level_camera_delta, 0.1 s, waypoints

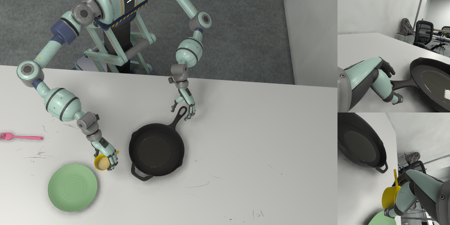R -137 1561 454, -15 88 -45, 90 -7 -43, 60, tips 15 6 124, 21 81 125, 4 82 125, -12 82 121. L 207 1620 724, -33 78 -53, -85 0 53, 62, tips 15 -8 125, 21 -85 126, 4 -85 126, -12 -86 122. Camera 1685, 9 91 41, 100 -9 0

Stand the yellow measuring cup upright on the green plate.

R385541432483508519486t498515499i500496499m500493499r500496500 L522413534500500500501t501500499i500500500m500500500r500500500
